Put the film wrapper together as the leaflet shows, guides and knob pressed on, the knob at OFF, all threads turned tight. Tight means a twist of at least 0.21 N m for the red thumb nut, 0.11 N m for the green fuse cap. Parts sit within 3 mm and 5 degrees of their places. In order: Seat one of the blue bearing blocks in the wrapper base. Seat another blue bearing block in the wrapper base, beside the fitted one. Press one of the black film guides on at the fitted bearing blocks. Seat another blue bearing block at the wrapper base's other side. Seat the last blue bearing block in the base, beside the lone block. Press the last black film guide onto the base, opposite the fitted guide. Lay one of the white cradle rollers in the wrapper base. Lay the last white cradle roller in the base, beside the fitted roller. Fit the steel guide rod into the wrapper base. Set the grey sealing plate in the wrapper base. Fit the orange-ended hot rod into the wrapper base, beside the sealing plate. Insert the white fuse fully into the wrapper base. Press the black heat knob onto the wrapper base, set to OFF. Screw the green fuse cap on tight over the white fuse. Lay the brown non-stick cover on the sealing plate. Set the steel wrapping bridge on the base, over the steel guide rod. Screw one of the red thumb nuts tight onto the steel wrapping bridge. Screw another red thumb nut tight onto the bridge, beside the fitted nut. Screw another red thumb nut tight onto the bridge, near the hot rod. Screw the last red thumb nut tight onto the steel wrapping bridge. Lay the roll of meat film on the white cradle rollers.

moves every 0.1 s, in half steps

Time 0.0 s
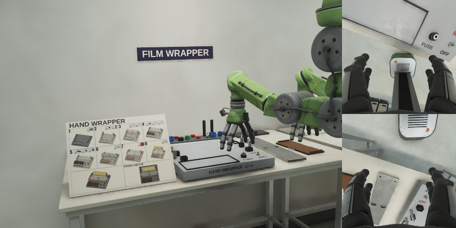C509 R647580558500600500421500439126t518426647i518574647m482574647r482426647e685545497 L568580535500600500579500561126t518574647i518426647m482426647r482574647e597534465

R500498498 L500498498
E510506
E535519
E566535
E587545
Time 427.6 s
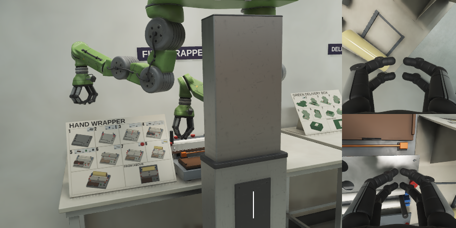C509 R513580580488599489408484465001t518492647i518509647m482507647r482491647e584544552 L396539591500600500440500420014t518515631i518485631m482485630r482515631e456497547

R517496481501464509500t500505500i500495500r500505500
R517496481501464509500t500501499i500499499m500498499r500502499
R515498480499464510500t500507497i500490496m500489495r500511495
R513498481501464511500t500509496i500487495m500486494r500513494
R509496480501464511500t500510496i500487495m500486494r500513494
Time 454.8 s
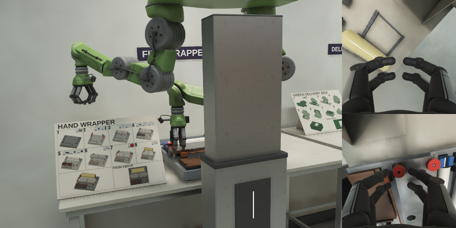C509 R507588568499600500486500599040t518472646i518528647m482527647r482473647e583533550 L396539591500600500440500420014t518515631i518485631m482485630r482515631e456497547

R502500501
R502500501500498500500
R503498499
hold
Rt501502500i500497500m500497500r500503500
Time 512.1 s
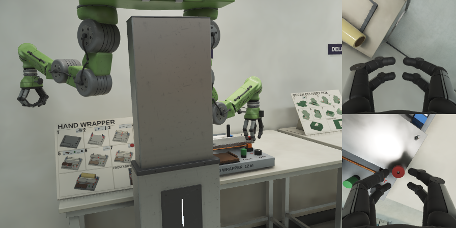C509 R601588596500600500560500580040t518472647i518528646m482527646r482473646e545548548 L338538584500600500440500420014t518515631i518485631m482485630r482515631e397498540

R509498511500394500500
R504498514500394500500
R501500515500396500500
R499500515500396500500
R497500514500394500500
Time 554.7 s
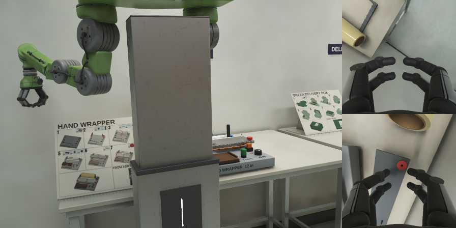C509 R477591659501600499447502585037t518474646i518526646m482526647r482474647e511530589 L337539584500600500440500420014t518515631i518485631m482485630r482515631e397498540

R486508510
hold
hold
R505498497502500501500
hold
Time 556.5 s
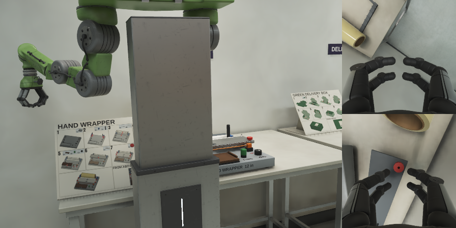C509 R477594660500600500446500584037t518474646i518526646m482526647r482474647e510531590 L337539584500600500440500420014t518515631i518485631m482485630r482515631e397498540

R501532498
R503526499
R503520497
R503510497
hold
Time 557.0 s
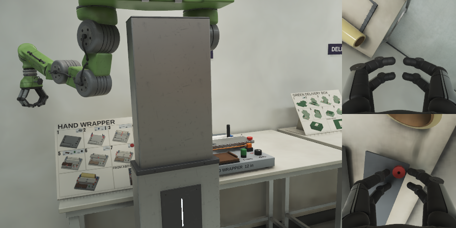C509 R476600660500600500446500584037t518474646i518526646m482526647r482474647e510531590 L337539584500600500440500420014t518515631i518485631m482485630r482515631e397498540

R503498499
hold
Rt500502500i500498500m500497500r500503500
Rt500504500i500495500m500495500r500505500
Rr500505500
Rt500504500i500495500m500495500r500505500
Rt500504500i500495500m500495500r500505500
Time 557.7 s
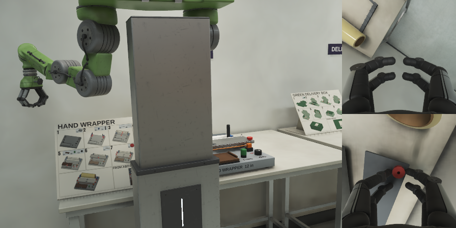C509 R476600660500600500446500584028t518478646i518522646m482522646r482478647e510531590 L337539584500600500440500420014t518515631i518485631m482485630r482515631e397498540

Rt500504500i500495500m500495500r500505500
Rt500504500i500495500m500495500r500505500
Rt500499500i500501500m500495500r500505500
Ri500501500m500495500r500505500
Rm500495500r500505500
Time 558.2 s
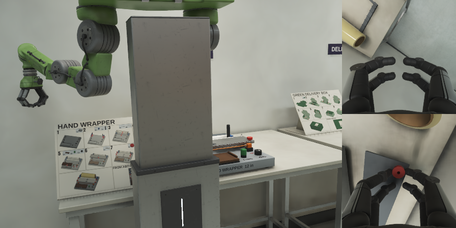C509 R476600660500600500446500584024t518479647i518520647m482515647r482485647e510531590 L337539584500600500440500420014t518515631i518485631m482485630r482515631e397498540

Rm500495500r500505500
Rm500495500r500505500
Rm500495500r500505500
Rm500495500r500505500
Rm500495500r500505500
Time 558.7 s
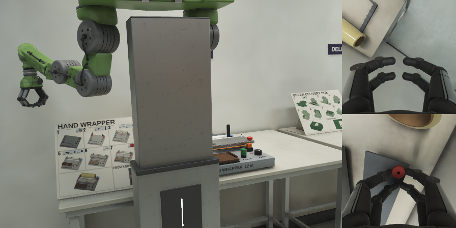C509 R476600660500600500446500584026t518479646i518520647m482508647r482492647e510531590 L337539584500600500440500420014t518515631i518485631m482485630r482515631e397498540

Rt500508498i500487496m500489495r500511495
Rt500502500i500497499m500497499r500503499
Rm500496499r500504499
Rt500509497i500486495m500485493r500516493
Rt501518492i500474488m500473484r500527484
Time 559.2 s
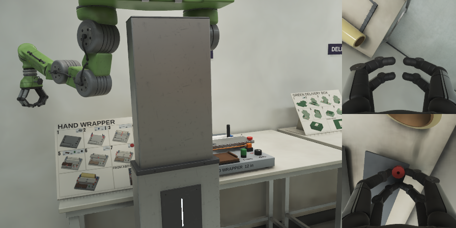C509 R476600660500600500446500584022t518480647i518518646m482506647r482494647e510531590 L337539584500600500440500420014t518515631i518485631m482485630r482515631e397498540

Rt501523490i500468484m500468479r500532479
R503492499i500470485
R503482499i500469484r500532479
R503472499
R503466497t499521490
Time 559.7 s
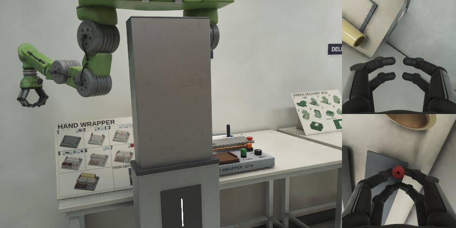C509 R476598660500600500446500584020t519481646i518517646m482505646r482495646e510531590 L337539584500600500440500420014t518515631i518485631m482485630r482515631e397498540

R503468497
R503472499
R503484499
hold
hold
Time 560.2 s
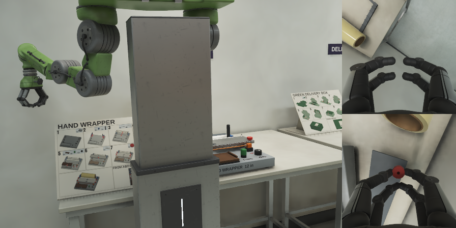C509 R476592660500600500446500584020t518482646i518517646m482505646r482495646e510531590 L337539584500600500440500420014t518515631i518485631m482485630r482515631e397498540

R510494495500494500500
R520490490500484500500
R530490485500474500500
R540492482500466500500
R544494481500464500500
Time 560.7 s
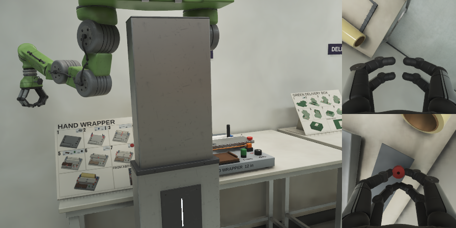C509 R480590658500600500434500575020t518482646i518517646m482505646r482495646e513534587 L337539584500600500440500420014t518515631i518485631m482485630r482515631e397498540

R542496480498462499500
R542496480498462499500
R542496482500462500500
R542496480500462500500
R542496480500464500500
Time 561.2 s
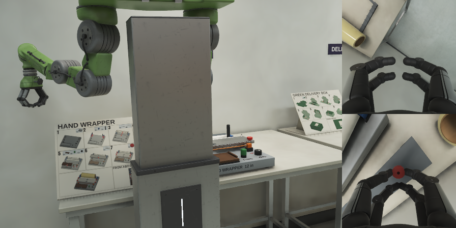C509 R491589653500600500412500548020t518482646i518517646m482505646r482495646e519537580 L337539584500600500440500420014t518515631i518485631m482485630r482515631e397498540

R542494480500462500500
R542494480499462497500
R542496480499462497500
R542496480500462500500
R542496482500462500500
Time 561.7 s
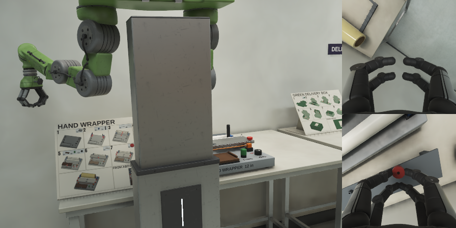C509 R502588648500600500401500515020t518482646i518517646m482505646r482495646e524539574 L337539584500600500440500420014t518515631i518485631m482485630r482515631e397498540

R542496480498464499500
R542496480498464499500
R542496480500462500500
R540496480501462498500
R542496480501462498500
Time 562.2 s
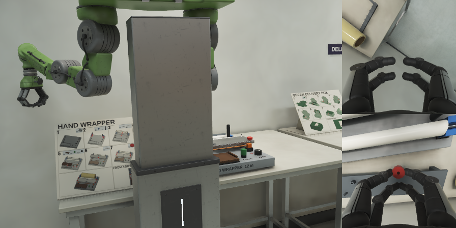C509 R514587643500600500403500477020t518482646i518517646m482505646r482495646e528540568 L337539584500600500440500420014t518515631i518485631m482485630r482515631e397498540

R542494482500462500500
R542494482500462500500
R540496480500462500500
R540496480498462499500
R542496480499464497500
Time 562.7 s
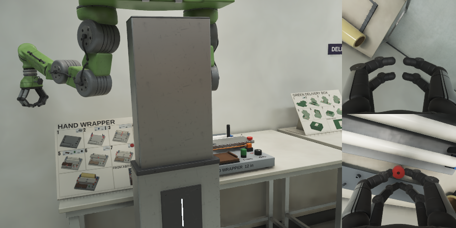C509 R525586638500600501417500445020t518482646i518517646m482505646r482495646e532540563 L337539584500600500440500420014t518515631i518485631m482485630r482515631e397498540

R542496480501464498500
R542496480500462500500
R542496480500462500500
R540496480500462500500
R540496480501462498500
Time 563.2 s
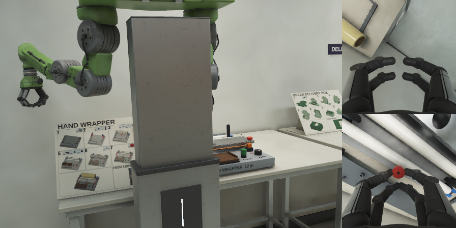C509 R535585633500600501440501420020t518482646i518517646m482505646r482495646e534539557 L337538584500600500440500420014t518515631i518485631m482485630r482515631e397498540

R542496480499462497500
R540496482498466499500
R525496489500478500500
hold
hold
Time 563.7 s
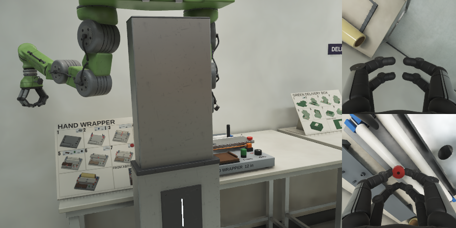C509 R543584630500600501461501408020t518482646i518517646m482505646r482495646e535538554 L337538584500600500440500420014t518515631i518485631m482485630r482515631e397498540

R501500498
hold
hold
hold
R501500498
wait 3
R518498491500484500500
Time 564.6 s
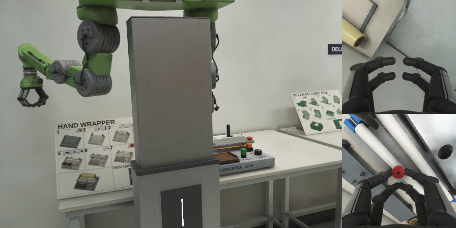C509 R543585630500600501461501408020t518482646i518517646m482505646r482495646e535538554 L337539584500600500440500420014t518515631i518485631m482485630r482515631e397498540

R535496484500468500500
R543496478500462500500
R543494478500462500500i500470485
R540496480500462500500
R540496482501462498500
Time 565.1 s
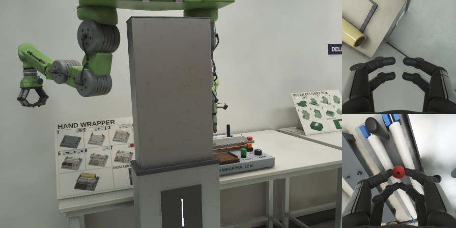C509 R553584625500600501496501400020t518482646i518517646m482505646r482495646e537536551 L337538584500600500440500420014t518515631i518485631m482485630r482515631e397498540

R542496480499462497500
R542496480498464499500
R542496480500464500500
R540496480500462500500
R540496480501462498500
